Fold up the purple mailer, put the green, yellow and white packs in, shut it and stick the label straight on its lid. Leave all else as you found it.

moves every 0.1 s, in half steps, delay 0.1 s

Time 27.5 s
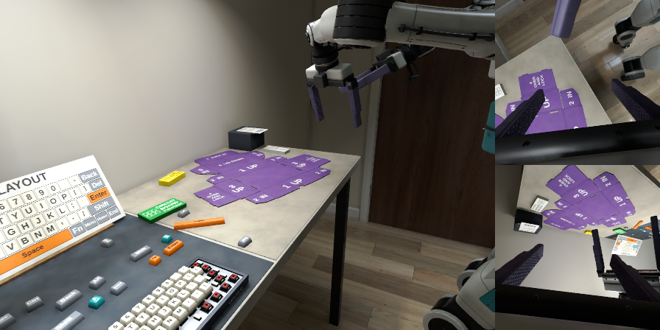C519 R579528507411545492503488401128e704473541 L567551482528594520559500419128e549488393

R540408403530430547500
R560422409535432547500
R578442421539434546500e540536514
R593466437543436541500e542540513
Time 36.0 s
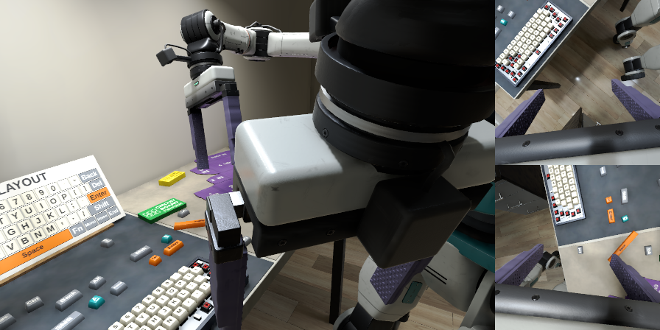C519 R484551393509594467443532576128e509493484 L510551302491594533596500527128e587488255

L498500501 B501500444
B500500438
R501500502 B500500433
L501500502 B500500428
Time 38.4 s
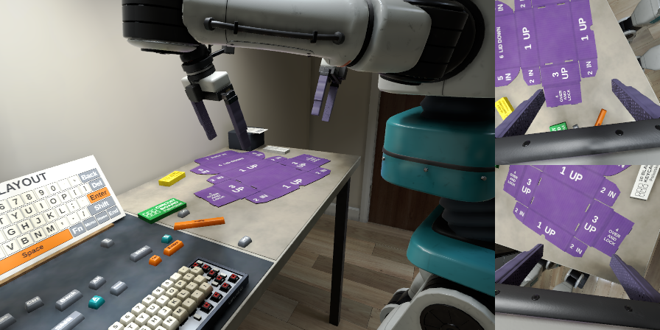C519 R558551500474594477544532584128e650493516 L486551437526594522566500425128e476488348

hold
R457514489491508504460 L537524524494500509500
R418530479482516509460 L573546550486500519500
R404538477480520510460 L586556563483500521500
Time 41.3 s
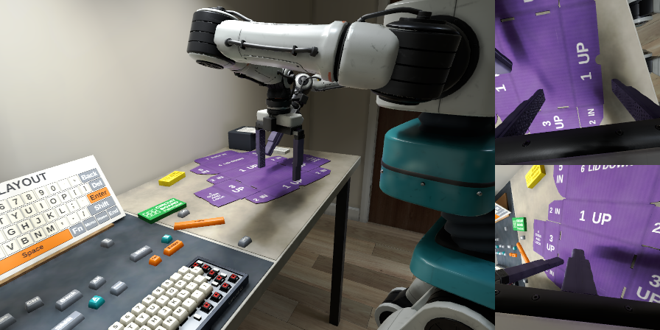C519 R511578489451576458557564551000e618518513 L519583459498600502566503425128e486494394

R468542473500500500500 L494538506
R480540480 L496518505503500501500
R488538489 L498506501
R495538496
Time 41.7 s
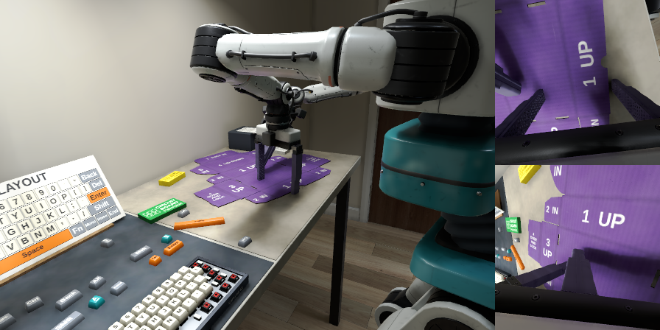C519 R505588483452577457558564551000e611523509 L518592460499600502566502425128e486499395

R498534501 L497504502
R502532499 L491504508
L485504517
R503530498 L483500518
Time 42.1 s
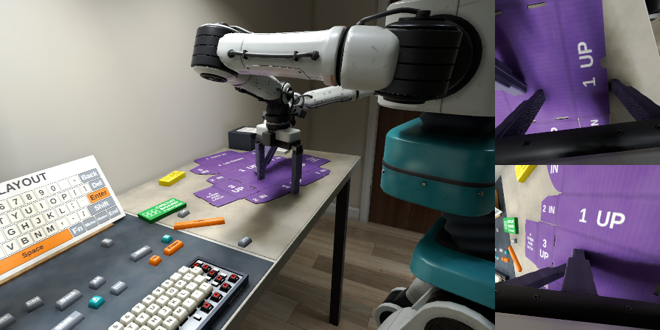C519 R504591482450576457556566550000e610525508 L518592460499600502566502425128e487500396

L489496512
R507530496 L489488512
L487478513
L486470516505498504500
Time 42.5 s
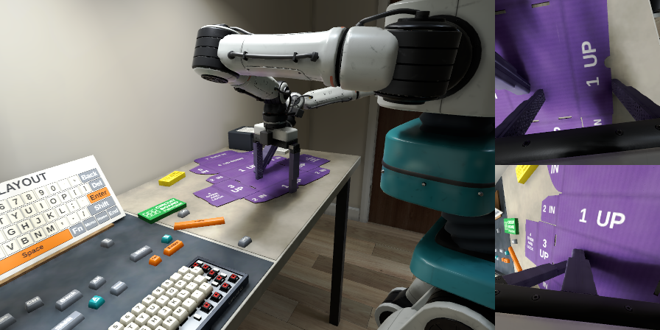C519 R504591483450575458556566550000e611526508 L516591461499600501566502425128e487500396

L485468517506498506500
L486470519509498506500
L486474516510498508500
L498488504513498508500
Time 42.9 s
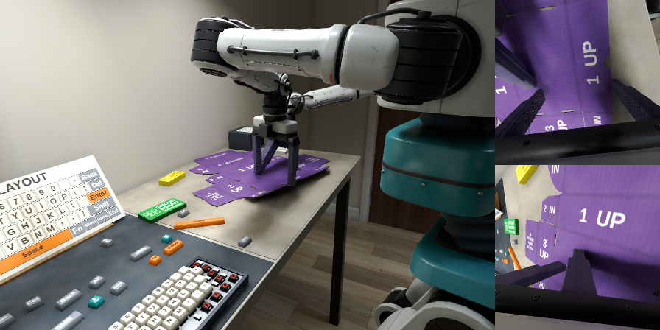C519 R503591483449575458556566550000e611526508 L515586462497600503566504425128e487497395

L509504492512498507500
L513522487506500506500e497492492
L511532488503500505500e501500502
L506522494
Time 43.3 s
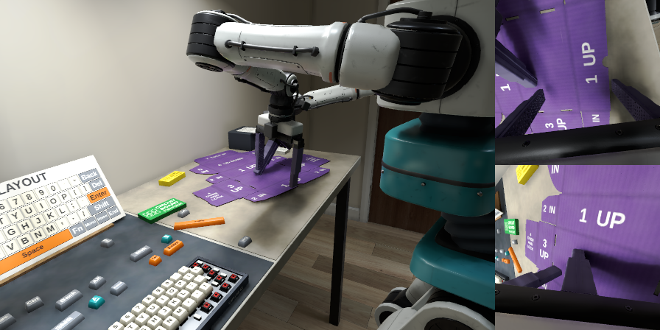C519 R503591483449575458556566550000e611526508 L517587461492599510565513425128e486494393

hold
hold
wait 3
L497502502
hold
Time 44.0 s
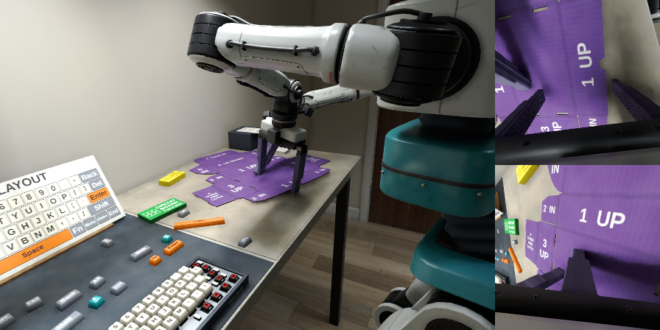C519 R503591483449575458556566550000e611526508 L518589460491599511565514426128e486495394

hold
hold
L493506504
L488508508500502500500
L485506510503502501500
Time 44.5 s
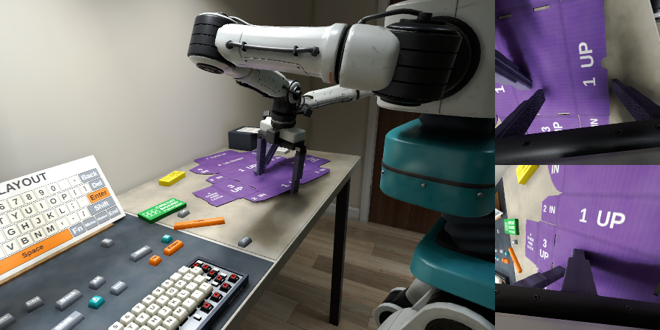C519 R503591483449575458556566550000e611526508 L517590460491599511565514426128e486495394

L483498514505500504500
L483486514514500507500
L484470515522502512500
L480460520518502510500
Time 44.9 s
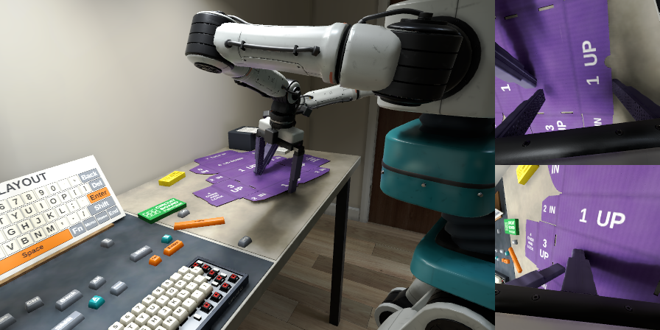C519 R503591483449575458556566550000e611526508 L516588461489598516564520426128e485495392

L475458528
L468460535
L464464540
L458472546
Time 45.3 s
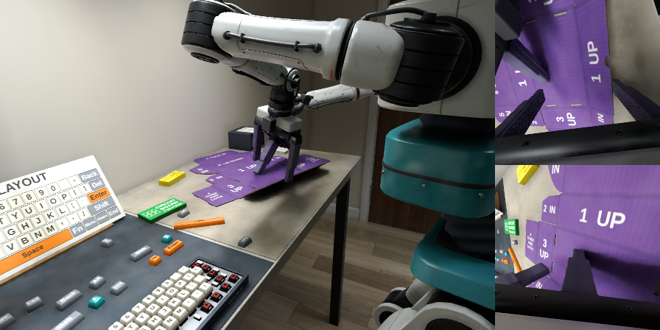C519 R503591483449575458556566550000e611526508 L513579464488597520563523426128e485491390

L462482541507500503472
L468496528506500494500
L475510516506502484460
L475518509505504478460
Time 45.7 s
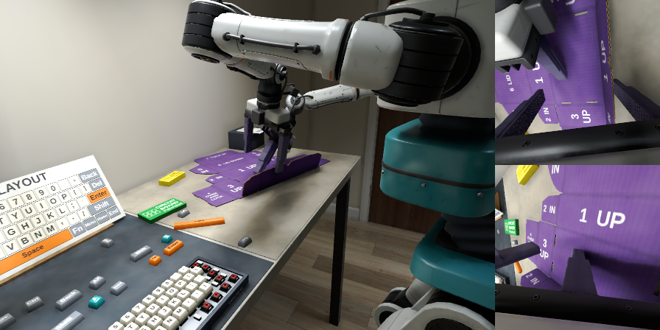C519 R503591483449575458556566550000e611526508 L507576471492597521564522426128e485491390

L476520506504504476460
L476526506502502477460
L477530508501502480460
L474532512500502486475
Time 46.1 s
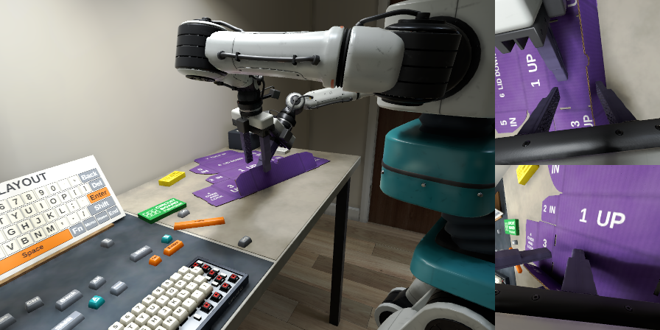C519 R503591483449575458556566550000e611526508 L504581472510597522565510425060e481499385

L475532516499500491500
L471536518499500498500
L471540518501500502500
R510532493 L473536517
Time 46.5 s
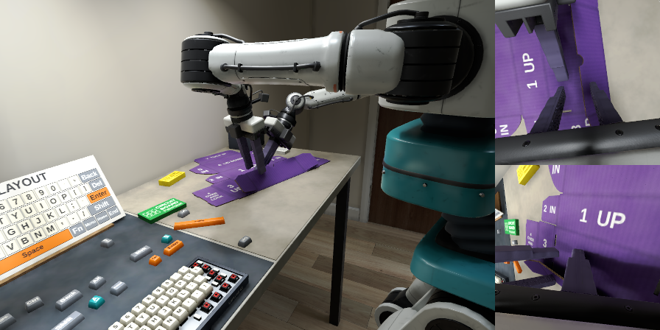C519 R503591483449575458556566551000e611526508 L503584473520596518565501424048e482504387

L474534515504498507500
hold
hold
hold
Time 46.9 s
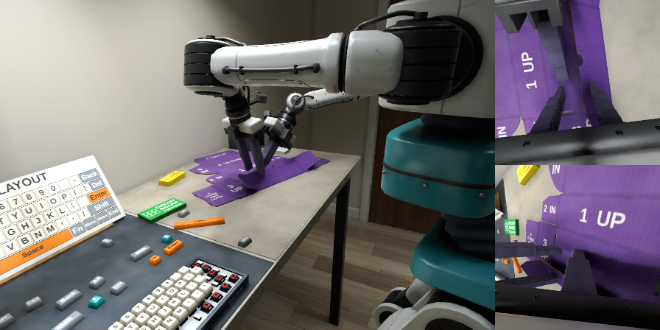C519 R503591483449575458556566550000e611526508 L502585473521596517565499424047e483505389

hold
hold
hold
hold
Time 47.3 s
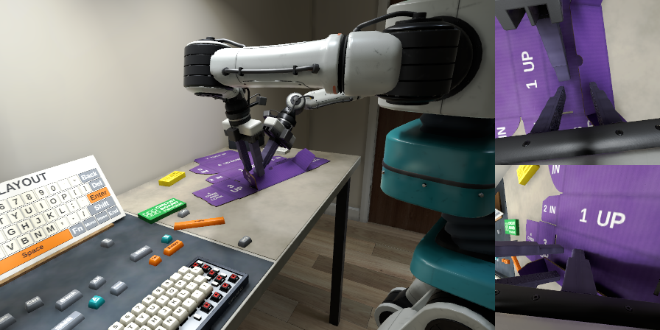C519 R503591483449575458556566550000e611526508 L502587474520596518565500424047e483506389

L490502499507500503500
R510532493 L501490487506500498493
L518482472
L535480458502500499479e487472461
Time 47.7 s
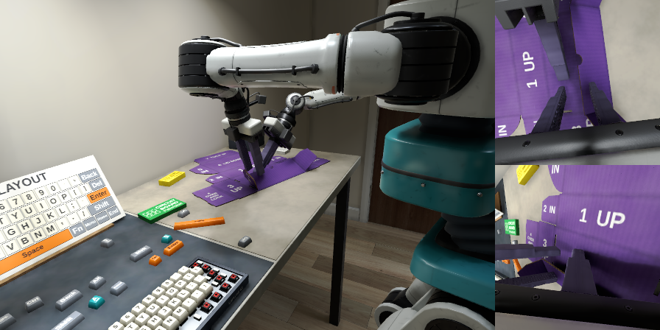C519 R503591483449575458556566550000e611526508 L502585472521596520566501424045e481505386

L548498450e487480458
L553520449500500496500
L536528467
L511522491501500497476
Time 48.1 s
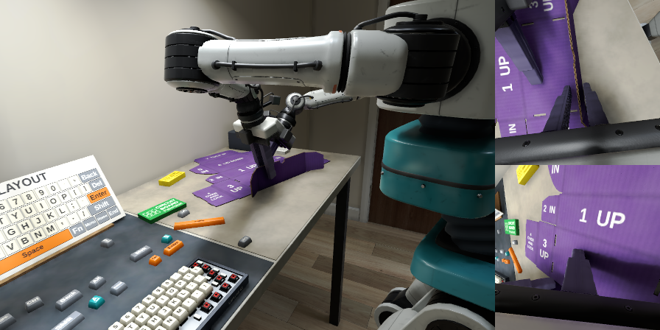C519 R503591483449575458556566550000e611526508 L513585461523595521566501425024e478502377

L500514500
hold
hold
hold
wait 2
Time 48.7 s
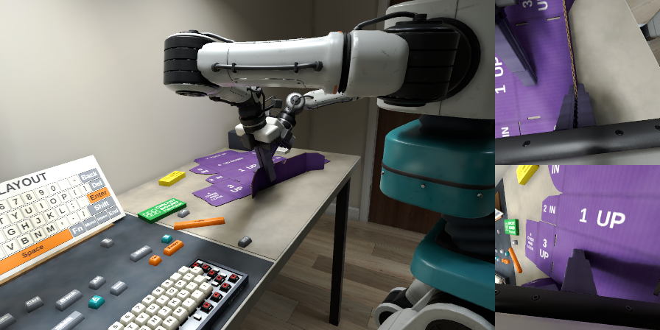C519 R503591483449575458556566550000e611526508 L513587460523595521565501424003e478504376

hold
R524494515
R541456538
R542424554
R541412557498500501540 L497504499500500500500
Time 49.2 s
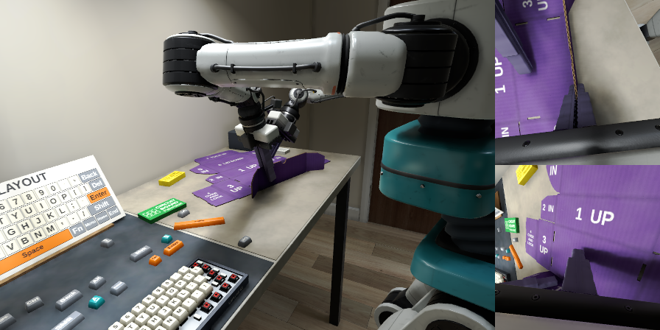C519 R509584488451576458557565550000e615523511 L513587460524595521565500424003e478504376

R545426562491504508540 L495492492500504493500
R551440567484510515540 L494478483501508487500
R556454571475514521540 L495468482504510483500
R558466575468516528540 L496466479502510482500
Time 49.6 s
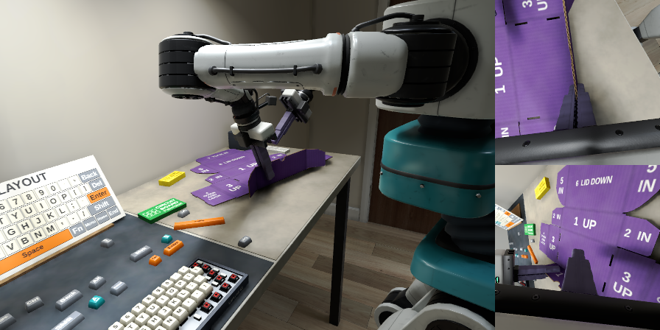C519 R520568502442568455554573542008e629519515 L512584458530593520562497421003e477504373

R561474580465516530531e582532494 L494468480502510482500
R560480578464516528500e560536490 L494468480502510482500
R541504567469512525500e525542486 L494468480504508483500
R514532548476508518500 L494472480502508484500
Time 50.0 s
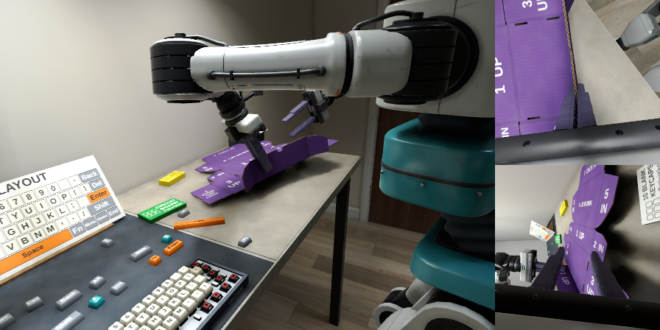C519 R533563518424541449539591515050e647526514 L511576453544588519555490417003e476505367

R478536510486504511500 L495484489501506490500
R449532473494502506500 L498494497
R437530458498500504500
R437528455498500504500
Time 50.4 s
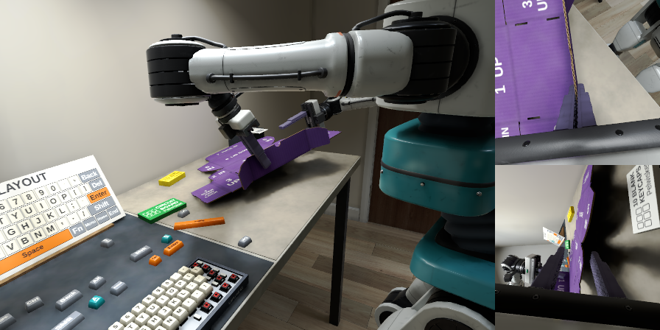C519 R527570519420529448531595505050e642534511 L510573451550585518551488415003e476506365

R437528455498502504500
R436528456498502504500
R437526458498502504500
R441522460498502504460
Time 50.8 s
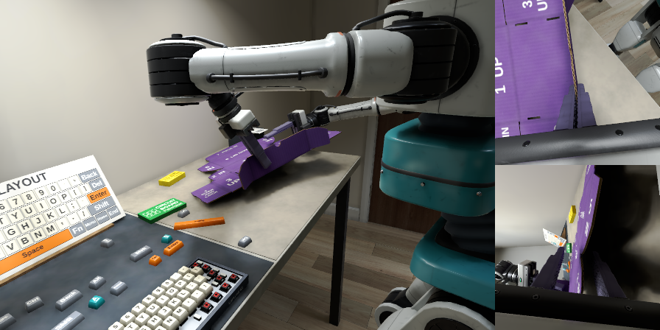C519 R513576509419525447527596503050e632540508 L510573451550585518551488415003e476506365

R465512475499500503460
R488504493500500500460
hold
R502500499500500500469
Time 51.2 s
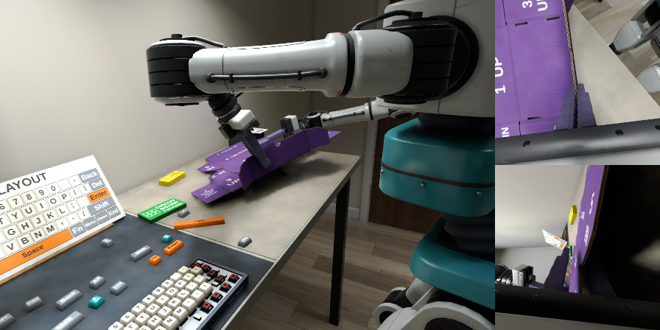C519 R506578505418523448526596502020e625543505 L510573451550585518551488415003e476506365

L500500500502500499500
hold
hold
hold
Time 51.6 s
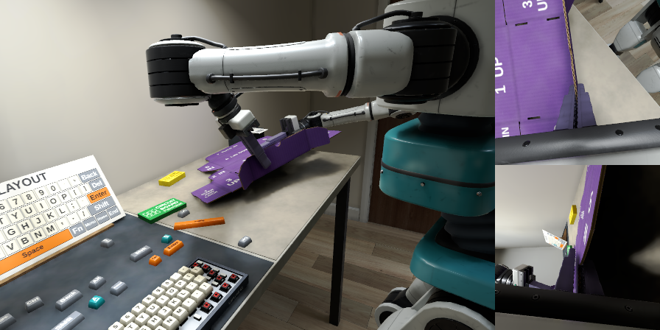C519 R506578505418523448526597502003e625543505 L510573451550585519551488415003e476506364

hold
R500498500503500501500
R497492499513496508500
R494484499525492517500
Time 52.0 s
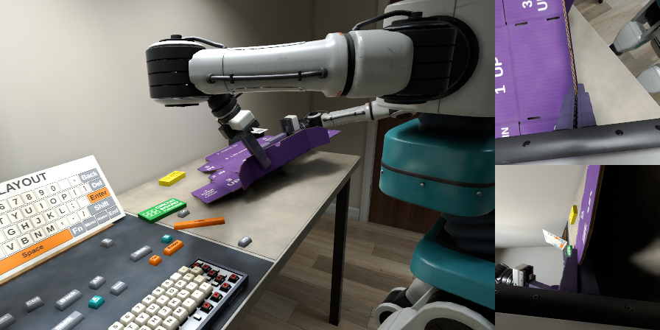C519 R506578505418523448525597504003e625543505 L510573451550584519551488415003e476506364

R493476497540488529500 L502504503499498503500
R495474496555482541500 L503508505499498506500
R500482493562474548500 L507516510498496508500
R505492490567468552500 L507522515498494511500
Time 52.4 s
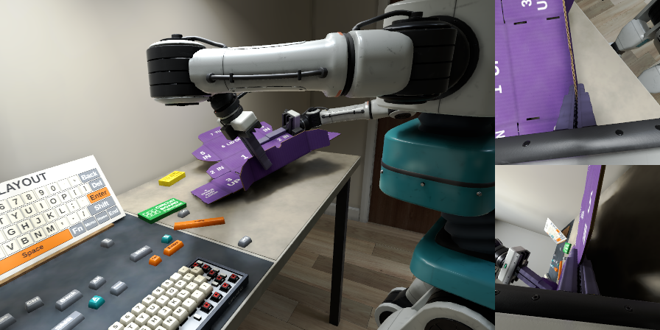C519 R505572504418521446498593538003e625543505 L511574452547586519553489416003e476506365

R513506487570462550500 L505528518498492516500
R519520485574456545500 L504532521497492521500
R522532486577458541500 L500536522495492522500
R524548489577464534500 L497534521495492522500
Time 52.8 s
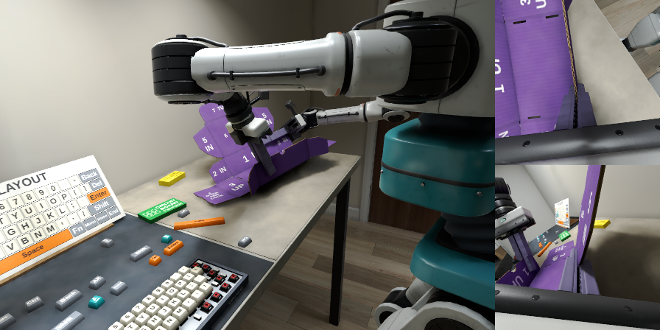C519 R507572502424518438454553571003e619544503 L513581456537590522561494421003e476506368

R519554497573474522500 L495530522496492519500
R514552500566482510500 L496522517497494514500
R510544501549490502500 L496514512499496510500
R504532502532496498500 L495512508499498506500
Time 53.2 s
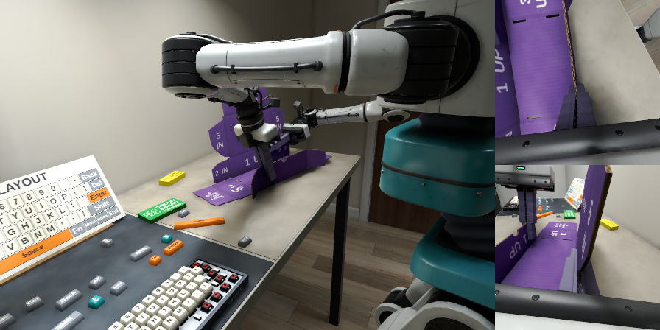C519 R510579501428529437436506576003e619544503 L513586460525595520565499424003e478504375

hold
hold
hold
R501516502 L497508502503500501500
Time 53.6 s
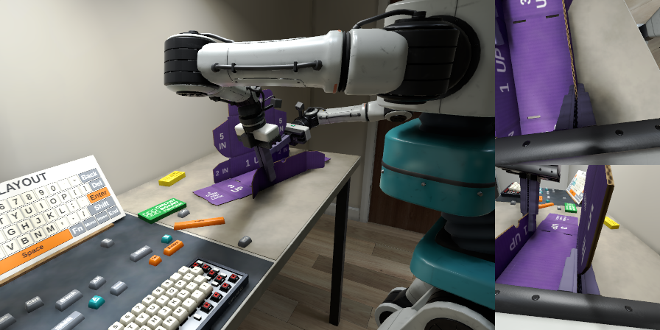C519 R510581501428533438435499576003e621545503 L513587460524595520565499424003e478504377

hold
hold
L497508502502500499532
hold
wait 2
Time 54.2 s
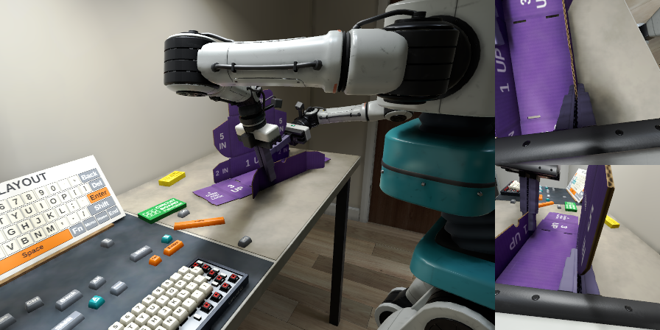C519 R511581501429534439435499576003e621545503 L513587460523595520565500424003e478504377

hold
hold
L495500496503500498500
L478500476511500488500
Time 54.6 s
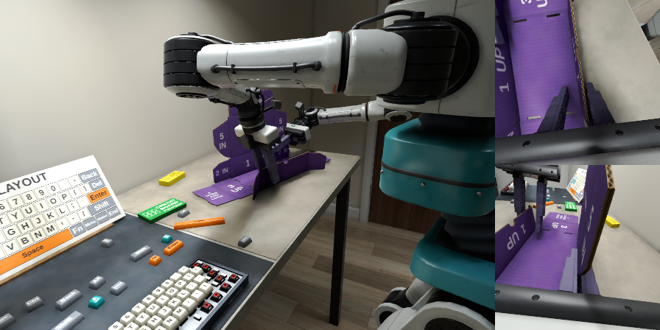C519 R511581501429534439435500576003e621545503 L513588460524595520565500424035e478504376

L457498452521500477500
L445496440526500471500
L444496446526500471500
L440500470523500476500
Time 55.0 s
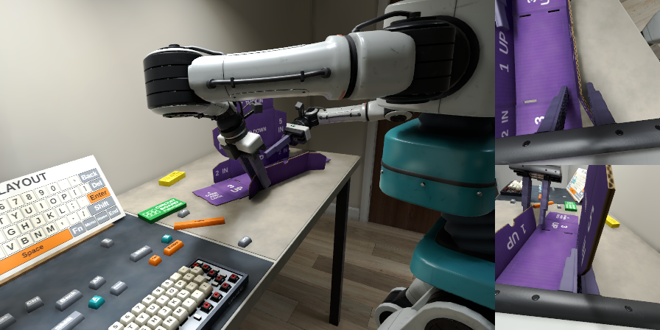C519 R510581501429534439435500576003e621545503 L505587452537587533565500424035e475510357

L438502500515500483500
L448502538506502491500e498512542
L468500568e497504573
L501498578e500502574
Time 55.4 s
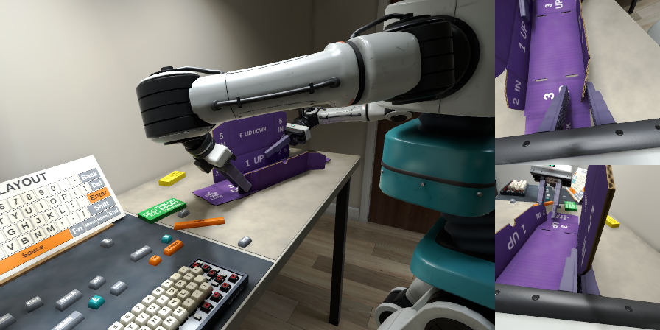C519 R510581501429534439435500576003e621545503 L492587451549576542565500424035e476516353

L534498571
L563502545
L575504520
L549502506
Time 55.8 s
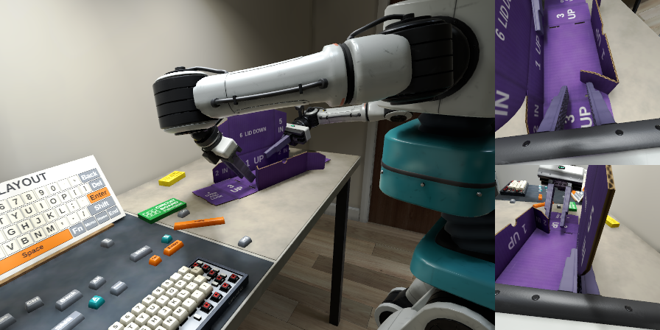C519 R510581501429534439435500576003e621545503 L498587465549577541565500424035e477516365

L508500502502496499465
L454496499507488493500
L410492497510478489500
L387494480504474495500
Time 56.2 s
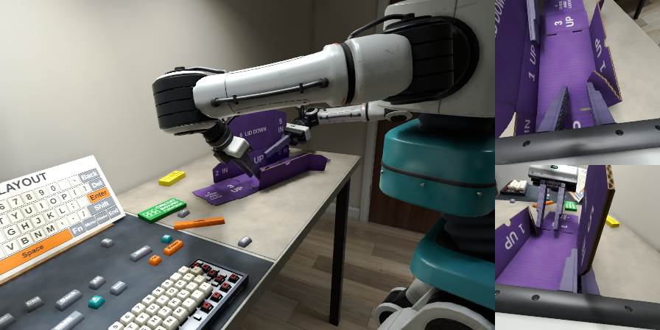C519 R510581501429534439435500576003e621545503 L501586466548575545568500427035e477517363

L382498465496474505500
L384500472491478508500
L390502492487484509500e500480529
L420506528488490508500
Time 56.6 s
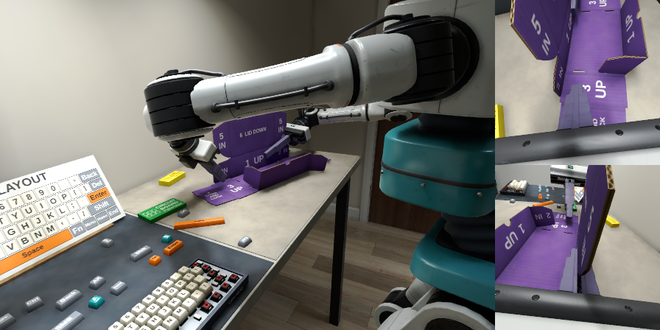C519 R510581501429534439435500576003e621545503 L475585461539575553581500441000e476517358

L459504558494494506500
L510506560501498502500
L552506543507500496500
L563506502515500490500
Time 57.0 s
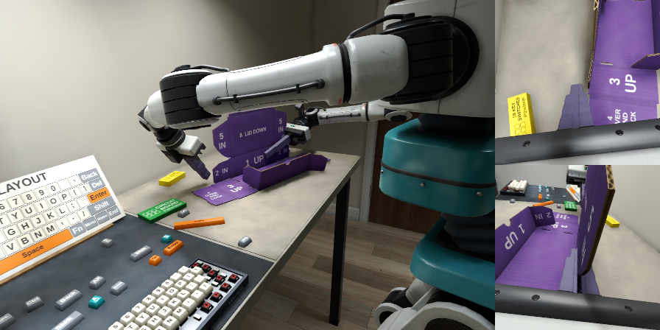C519 R510581501429534439435500576003e621545503 L466586471534579551583500445000e478516371

L559506469525502486500
L570504472529506482500
L583502492527510480500
L574500519522508486500
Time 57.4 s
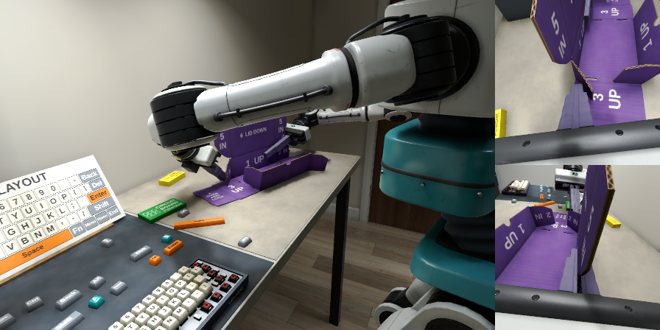C519 R511581501429534438434500575003e621545503 L480587468542566562583500444000e477522359

R499510506 L555500541512502492500
L533500550
L517500548501502497500
L505500530
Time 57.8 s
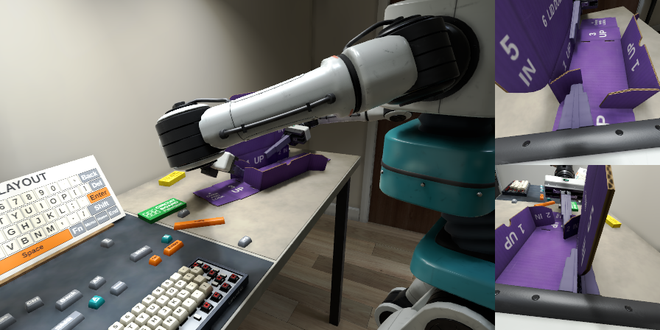C519 R511581501429534438434500575003e621544503 L493587475549556567581500441000e479528360

hold
hold
hold
hold
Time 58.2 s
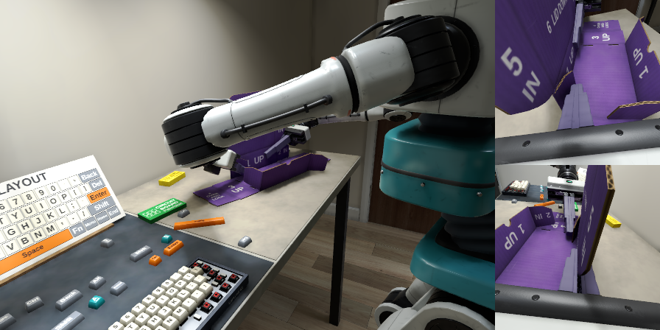C519 R511581501429534438434500575003e621544503 L494587478549556567580500441000e479529364

L492460472503510512500e488466474
L484422442508522523500
L469422422513528532500
L456442414518532539500
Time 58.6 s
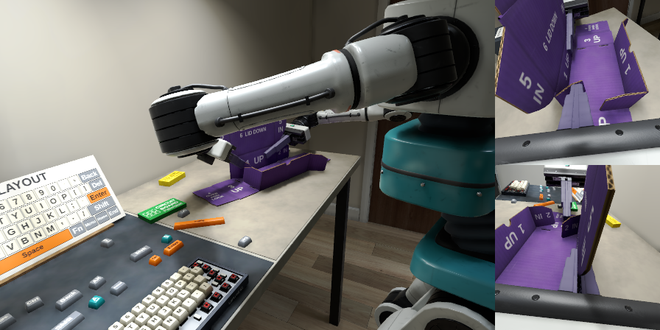C519 R510581501429534438434500575003e621545503 L491576470549558564573512433000e477522358

R502504506500502496500 L442466407524536544500
R502498511494502499500 L434486405529538548500
R501492509489500502500 L431496404530538550500
R502484506486500504500 L433500408528536551500e515488438
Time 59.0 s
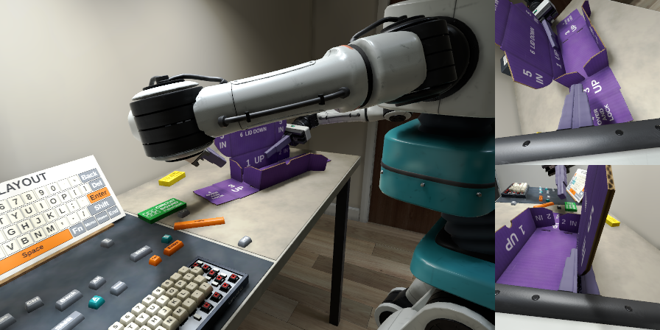C519 R511581502429532438435503576003e621545503 L477570450545562564543548423000e478518341

R502484506484500505500 L444514422532536553500
R502486506485500507500 L458528439534536552500
R500492504492500505500 L473536462527528545500
R501498502 L487532480522518534500
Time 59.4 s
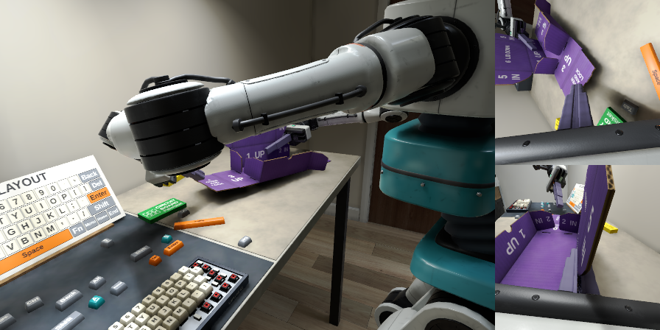C519 R511578503428523435434508575003e617545502 L466574434538562568500574433000e481518328

L494532487518514529500
L496532491517514527500e512522485
L503534501512510518500e511536495
L513536516505506508500e507538507
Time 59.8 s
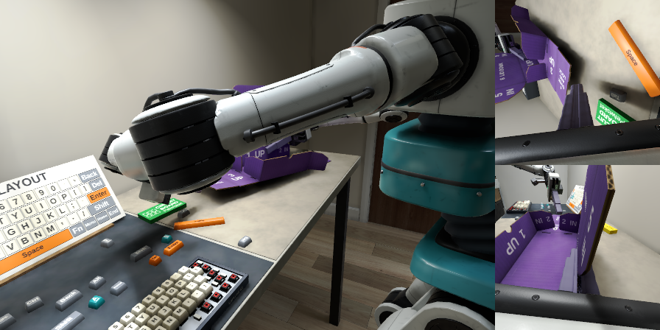C519 R512578503428523434434508575003e617545502 L464581432534559573476581446000e484521324

L527526538e499530520
L536512553497502499500
L529502538
hold
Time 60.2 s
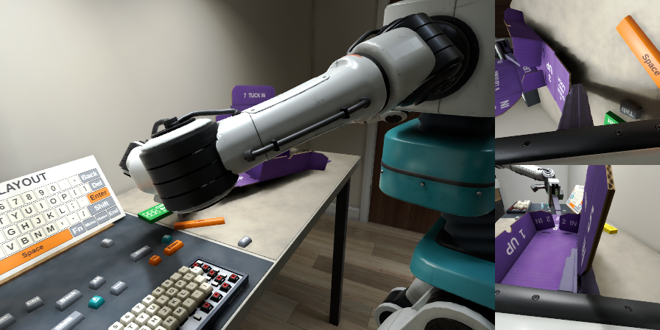C519 R512578503428523434434508575003e617545502 L471586440535559573473581447000e484527327

hold
hold
hold
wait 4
R497508499504500495500 L505486504502510503520
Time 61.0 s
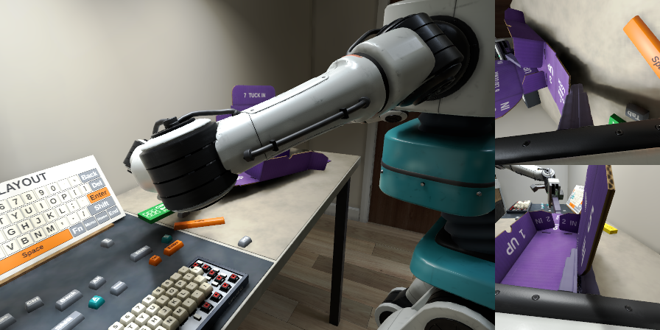C519 R512578503428523434434508575003e617545502 L471586440535559573474580447000e484528328

R496516498510500489500 L511474510507518507540
R496516498512500490500 L516470514512520507500e500516512
R498516497512500490500 L520470513513520506540e511546514
R498516497513498487500 L528472513512516504540e518554510
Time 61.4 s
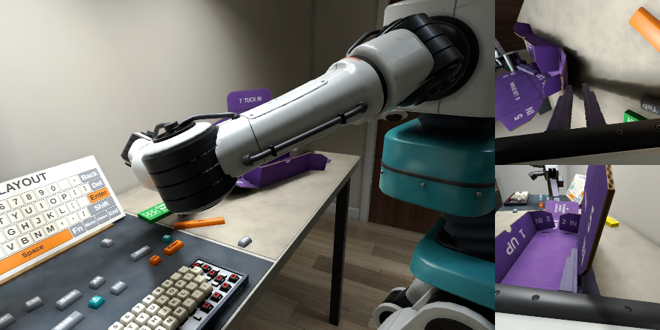C519 R511581503430531436435509576003e618544503 L474580442541557571464582456030e484529330

R498518497513498487500 L533474514513510501537e516538502
R499520498511500488500 L541476523514506496500e512524500
R500522500 L549480532513502491505e511522502
R500518500512500492500 L552488536511500491500e509520506
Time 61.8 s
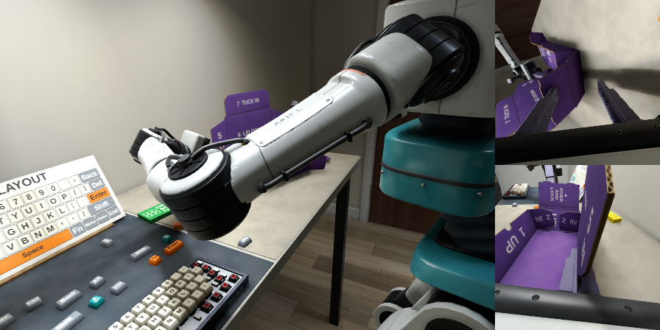C519 R510582502432536437435509575003e617542503 L482575447547549574462586467081e487538331

R501514497515502497500 L553494537507500493497
R502514496517502501500 L550498537505500492500
R502514499517502501500 L544500536506500491484
R502514499513500499500 L538502533502500499500
